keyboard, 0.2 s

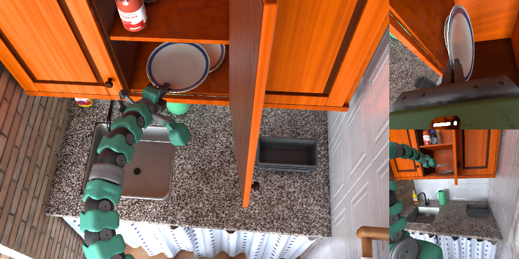R -181 1253 765, 40 43 81, 19 -90 38, 4. Camera 1844, -6 90 44, 100 7 0

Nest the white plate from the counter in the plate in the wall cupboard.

> d20 r1 w40 x3
